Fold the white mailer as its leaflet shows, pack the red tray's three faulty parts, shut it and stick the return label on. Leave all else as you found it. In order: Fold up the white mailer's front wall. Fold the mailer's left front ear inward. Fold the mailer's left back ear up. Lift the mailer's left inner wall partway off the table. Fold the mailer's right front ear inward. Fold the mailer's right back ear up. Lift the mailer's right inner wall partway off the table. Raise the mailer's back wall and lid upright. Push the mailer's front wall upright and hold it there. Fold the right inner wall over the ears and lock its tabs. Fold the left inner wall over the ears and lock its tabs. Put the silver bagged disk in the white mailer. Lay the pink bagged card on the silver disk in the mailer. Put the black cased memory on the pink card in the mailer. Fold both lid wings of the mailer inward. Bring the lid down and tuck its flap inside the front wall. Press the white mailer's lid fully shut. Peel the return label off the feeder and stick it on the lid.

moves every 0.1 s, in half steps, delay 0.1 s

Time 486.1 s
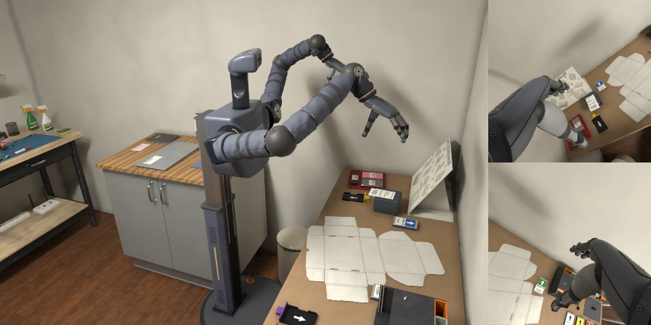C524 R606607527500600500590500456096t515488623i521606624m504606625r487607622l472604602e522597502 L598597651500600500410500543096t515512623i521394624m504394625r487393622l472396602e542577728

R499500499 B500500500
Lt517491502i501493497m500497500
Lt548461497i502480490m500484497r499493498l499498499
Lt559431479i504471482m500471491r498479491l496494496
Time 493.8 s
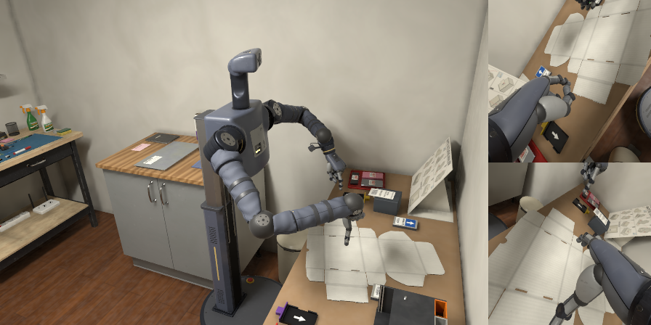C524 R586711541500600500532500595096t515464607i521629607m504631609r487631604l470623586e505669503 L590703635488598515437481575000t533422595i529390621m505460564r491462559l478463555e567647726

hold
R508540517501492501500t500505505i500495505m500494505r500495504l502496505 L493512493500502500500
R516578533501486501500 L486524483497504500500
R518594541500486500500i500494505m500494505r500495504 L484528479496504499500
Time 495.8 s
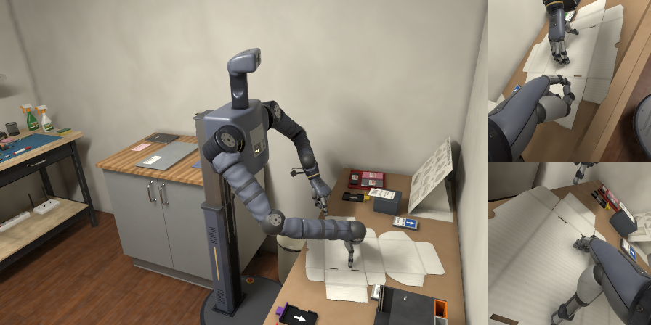C524 R591746554501600502521498598096t512473614i521617616m505620615r487622611l472618592e514680521 L570727616497600505446494584000t533422595i529390621m505460564r491462558l478463555e560671716

R487520518497508503500t503501501i500502499m499501501 L470514484496502499500
R487520516497508503500t503500500 L467514484494502497500
R487520516499508504500t504499500i501502499 L467512484494502497500
R486520517499508504500t505499499i501502499 L469512486494502497500
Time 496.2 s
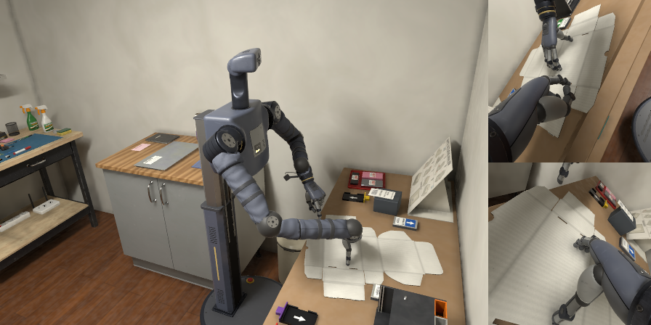C524 R590746556502600501526499597096t510474614i520618616m504621615r487622611l472618592e511681520 L564729613498600502447497585000t533422595i529390621m505460564r491462558l478463555e556676714

R486520517499508504500t505498499 L469512486494500497500
R486520517499508504500m500500501e490506499 L469512486494500497500
R486520517499508504500e490506499 L469512486496502499500
R486520514499508504500 L467512484496502499500
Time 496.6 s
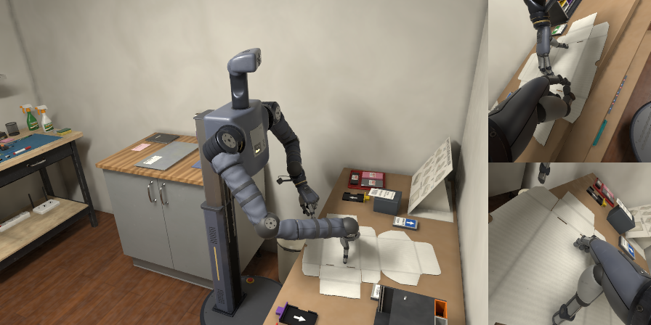C524 R589746559502600501531499595096t510472613i521620615m503621614r487622611l472618592e509682520 L556732610501600497448503586000t533422595i529390621m505460564r491462558l478463555e551680713

R487520516499508504500t505502502 L467512484496502496500
R487518516497508506500t505504503i500499501m501500502 L467514484496502496500e480518492
R486518517497508506500t505505503i500498501 L469514486494502497500
R486520517499508504500m501499502 L469512486496502499500
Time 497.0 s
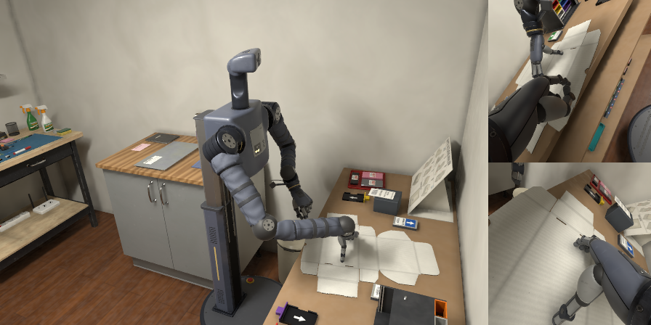C524 R588746561502600501536498593096t509472613i521620615m503621614r487622611l472618592e507683519 L549734607503600495449506586000t533422595i529390621m505460564r491462558l478463555e546684711

R486520517499508504500t505504502 L469512486496502499500
R486520514497508506500t506503502 L467512484494502497500
R486520514497508506500i500501500 L469512486494502497500
R484520516499508504500 L469512486494500497500
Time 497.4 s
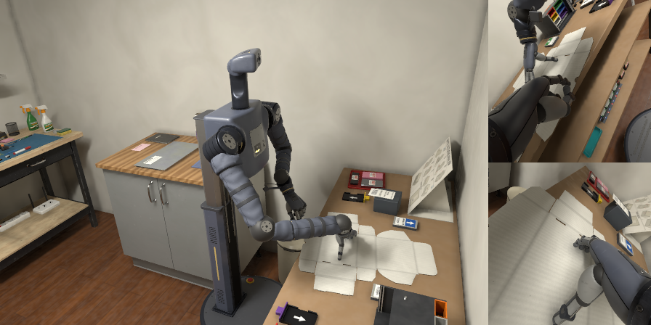C524 R586746564501600501542499591096t509473614i521618616m504622614r487622611l472618592e505685519 L541737603505599490451511587000t533422595i529390621m505460564r491462558l478463555e540688709

R486520517499508504500t505501501 L472512486496500499500
Rm500500501 L483508492
Rt506500500i500501499 L496502499499502499500
hold
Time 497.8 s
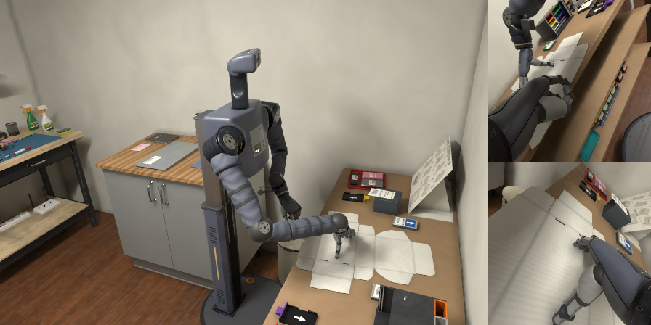C524 R585746566502600501545498589096t509473614i521620616m504622614r487622611l472618592e503686519 L536739600506599488451513586000t533422595i529390621m505460564r491462558l478463555e534690708

Rt505499500
hold
Rt505500501
Rt505502502i500499501m500499502 L504502499
Rt505503502
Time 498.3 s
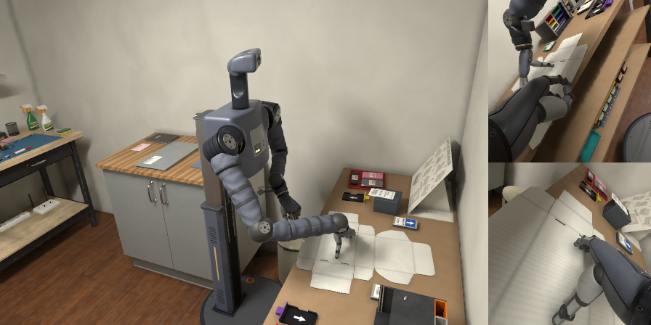C524 R585746567502600501545498589096t510472614i521620615m503621614r487622611l472618592e503686519 L536739601507599487452514587000t533422595i529390621m505460564r491462558l478463555e534690708

Ri500498501
L503500500
Rt505502501i500499500
hold
R490520501 L500500497500498500500
R489520503497498506500 L499500493500496500500
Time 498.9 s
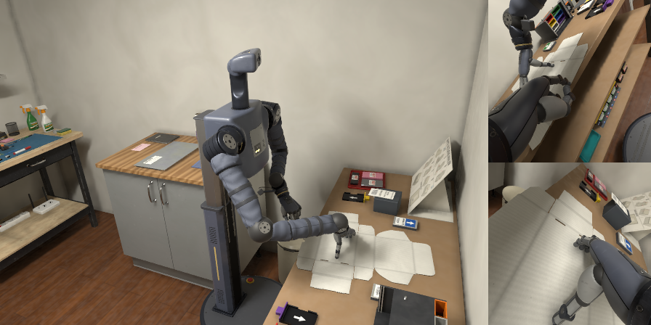C524 R585746567502600501545498589096t510472614i521619615m503621614r487622611l472618592e503686519 L537739600507599487452514587000t533422595i529390621m505460564r491462558l478463555e535690708

R487520504497494506500 L496500490501496501500
R486520503499494504500 L496502490501496501500
R484520504499494504500 L496502490500496500500
R484520504497492506500 L496500487500494500500
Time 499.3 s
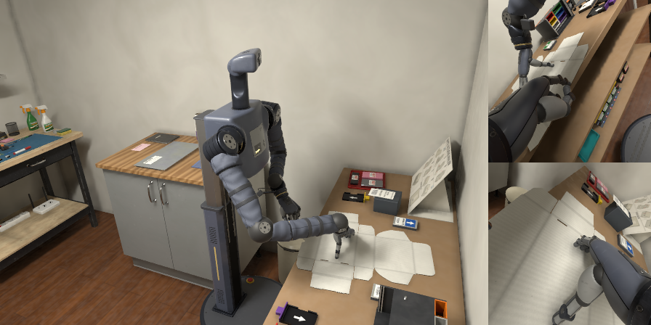C524 R585746567502600501542498591096t510473614i521619615m501623614r487622611l472618592e503686519 L535739598507599488449514585000t533422595i529390621m505460564r491462558l478463555e532692706

R484520504499492507500t505501501 L494500489500494500500
R484520504500492506500i501500500 L494500489500496500500
R483518503499492504500 L496500490500496500500
R483518503499492504500 L496500487500496500500
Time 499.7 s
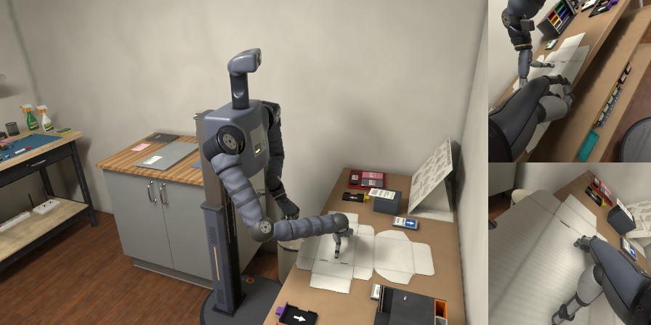C524 R584746567501600501538499593096t510472614i520619615m501624614r487622611l472618592e504685519 L534739596507599488446514583000t533422595i529390621m505460564r491462559l478463555e529694703

R484518501499492504500t505502501 L494500489500496500500
R484518501499492504500 L494500489500496500500
R486518503499494504500 L496500490500496500500
L499502496
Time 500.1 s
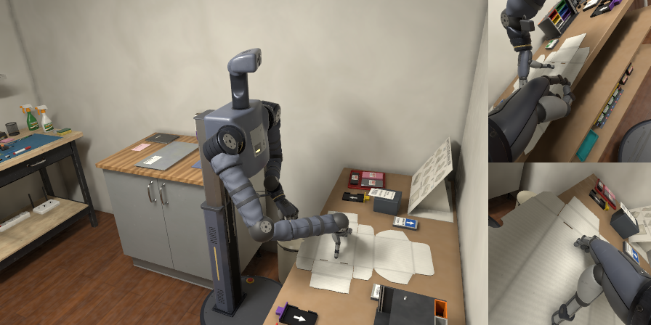C524 R583746567501600500533499594096t511473614i521620615m501625614r487622611l472618592e504685519 L533739594508599488444514581000t533422595i529390621m505460564r491462558l478463555e526696700

Rt504500500
Rt504499500
Ri501500500m503496502
R486518503
R480518503t504501501
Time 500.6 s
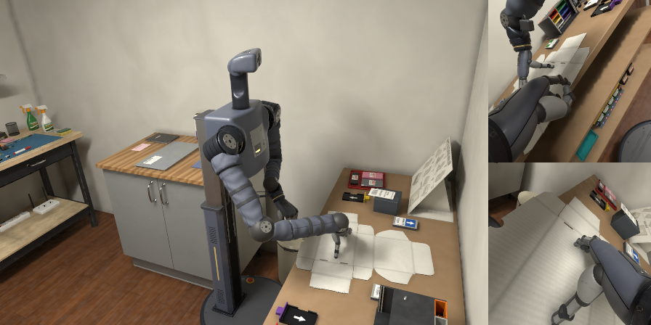C524 R583746568501600500533499594096t511472614i521620615m501625614r487622611l472618592e504685519 L533739593508599489443514581000t533422595i529390621m505460564r491462559l478463555e526696699

R477518503499498504500t504503502i500499501
R477518503t504504502i500498501m503496502 L501500501
R480518503m503495503
Ri500498501
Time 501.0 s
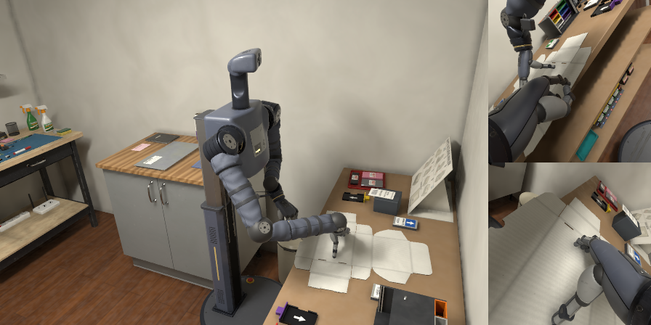C524 R581746569501600500532499595096t511472614i521620615m501625613r487622611l472618592e502686518 L533739594508599488443514581000t533422595i529390621m505460564r491462558l478463555e526696700

Rt504503502
Rt504502502m503495503
Rt504502501i500499501
R490524499t504502501m502496502 L501510499499500499500
R490532499 L501526499494500497500
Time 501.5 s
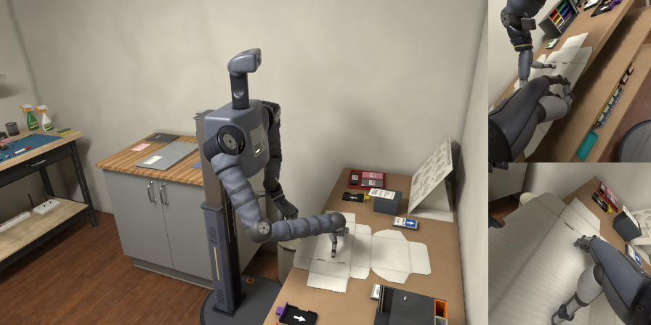C524 R580746569501600501532499595096t511472614i521620615m502624614r487622611l472618592e502686518 L533739594508599488443514581000t533422595i529390621m505460564r491462559l478463555e526696700

R490536499 L501536499493500496500e499496507
Rt504500501 L504540501493500496500
L506540500493500496500
L506540500493500496500
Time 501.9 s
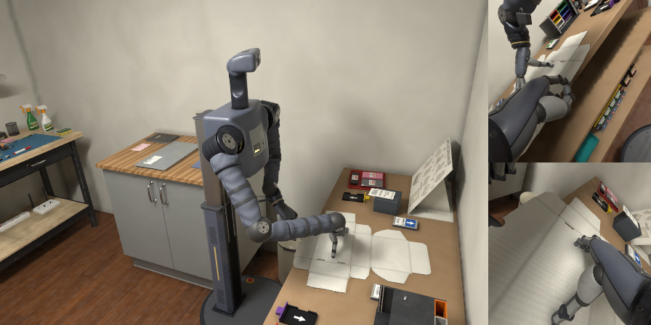C524 R580746569502600500532499595096t512473614i521621615m503625613r487622611l472618592e502686519 L533746593511598484444519580000t533422595i529390621m505460564r491462558l478463555e525696701

Rt503503502 L511532497493500496500
Rt503505503i500498501m501496503 L524516493
Rt503506503i500497501 L527494490500500500500
L520474492501500501500
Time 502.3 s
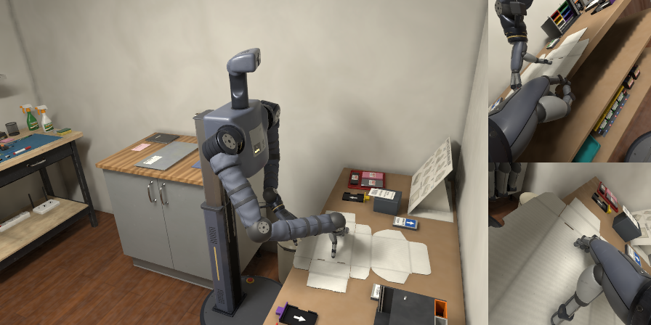C524 R580746569502600501532499595096t512471613i521620615m502624613r487622611l472618592e502686519 L534752593514597480444524579000t533422595i529390621m505460564r491462559l478463555e524696701

L514462494504498501500i499499500
Rt504507504i500497502m502495503 L517458494507498504500
Rt504508504 L520458494506500506500i498495499e530502490
Ri500496502 L524458493506500506500i497493498
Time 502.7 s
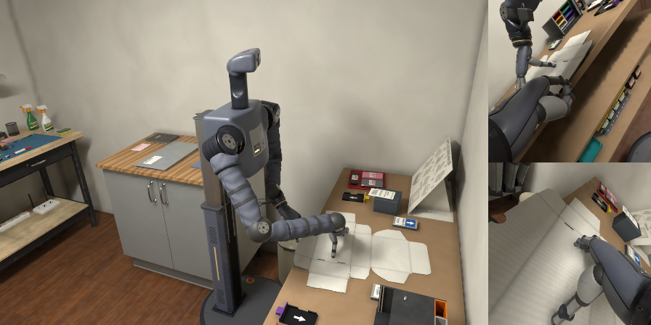C524 R580746569502600501532499595096t511472613i521620615m502624613r487622611l472618592e502686519 L537746592512598483444521580000t533422595i530397623m505460564r491462559l478463555e527696700

L528460491507498504500
Rt503506504i500497502 L533460490508498506500i497489496
Rt503505503 L538466487511498508500i497487496
Rt504504502m501495503 L542470486513498510500i496489496
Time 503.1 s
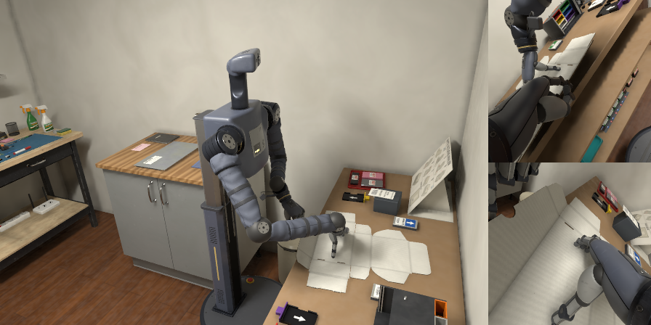C524 R580746569502600500532499595096t511473614i521620614m503625613r487622611l472618592e502686519 L540737591508599488444514581000t533422595i530397624m505460564r491462558l478463555e533697697

Ri500498501 L547478484511498508500i496489496
L549488482510498507500i496491496
Rt504503502 L554496483
Rt503501501i500498501m502496503 L554500483
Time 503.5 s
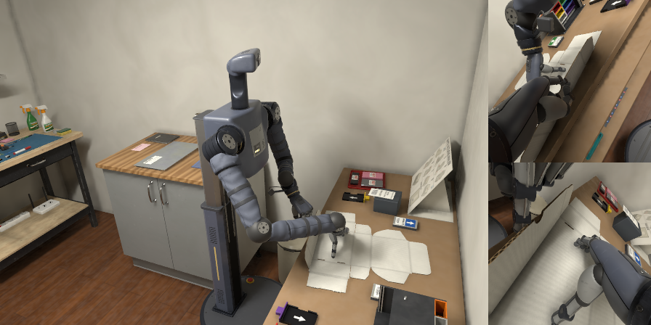C524 R580746569502600500532499595096t512473614i521621614m502625613r487622611l472618592e502686519 L548733588502600496443505582000t533422595i528389621m505460564r491462559l478463555e540698690

L552510484i499495498
Rt503503502 L548518486500498500500i499496498
Rt504505503i500498501m502496503 L541528487496498496500
Ri500497501 L535534490490498493500i500497498e503496508
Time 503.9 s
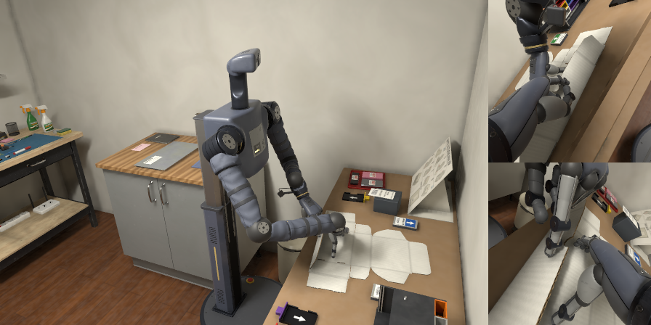C524 R580746569502600501532499595096t511472613i521620615m503624613r487622611l472618592e502686519 L558734585502600496443504582000t533422595i528387620m505460564r491462559l478463555e545697687

L514518497496498496500i500498499
Rt504506503 L487484504507498504500
Rt504507504i500497502m501495503 L463472511511498508500
Rt503508504i500496502 L448482516i499500500
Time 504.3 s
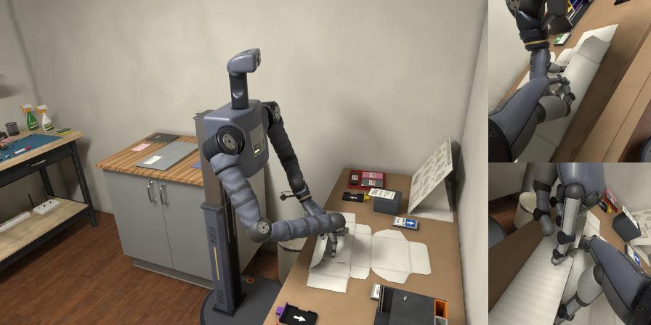C524 R580746569502600501532499595096t512472613i521620614m503624613r487622611l472618592e502686519 L561737584505600492443509582000t533422595i529386620m505460564r491462559l478463555e546697688

Rt503507504i500496502 L442502518503500503500
Rt503506504i500497502 L445520521i500501501
Rt503506503m501495503 L465526538501502501500i501503501
L501520566503504503500e509464571
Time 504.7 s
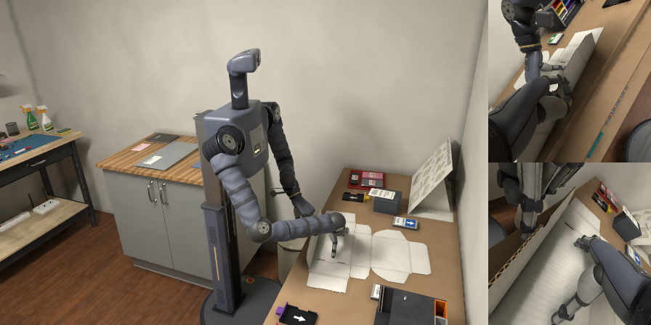C524 R580746569502600501532499595096t512472613i521620615m503624613r487622611l472618592e502686519 L547735589502600496442504582000t533422595i528386620m505460564r491462559l478463555e539698691

L527514589503506503500i501503501e531442590
Rt504504503 L537508596503506503500e535430598
Rt503503502i500497501m501495503 L540506596501508501500e534420593
Rt503502502i500498501 L540504596501508501500e533410586
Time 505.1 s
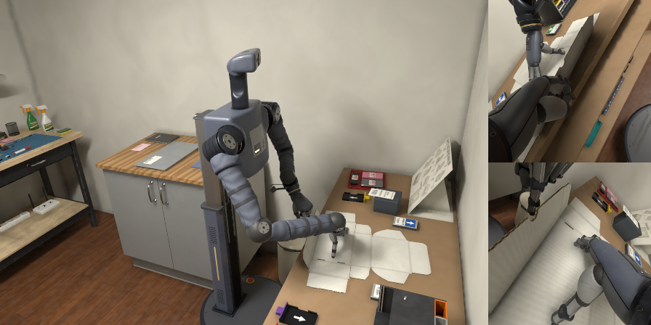C524 R580746569502600500532499595096t512473614i521621615m503625613r487622611l472618592e502686519 L549738604501600498445502584000t533422595i529389621m505460564r491462559l478463555e543687709

L540506596503506503500
Rt503506503i500497501 L540506596503506503500
Rt503507504i500497502 L531504574501506501500
Rm501495503 L517502534
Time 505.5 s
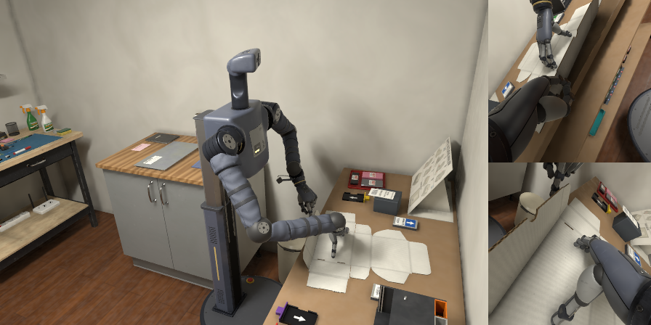C524 R580746569502600501532499595096t512471613i521620615m503624613r487622611l472618592e502686519 L558739628500600499450501587000t533422595i529390621m505460564r491462559l478463555e549666726

Rt503507504
hold
hold
hold
